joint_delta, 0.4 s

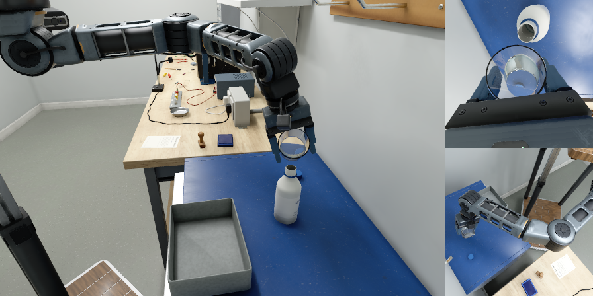R joints 34 94 95 76 -79 -80 -151, 578 -652 157, 21 -20 -96, -59 75 -29, 71. Torso joints 392. Camera 50 -873 484, 66 56 -50, 63 -77 -3

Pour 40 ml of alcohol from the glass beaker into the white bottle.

R534512536491528469483488 T504
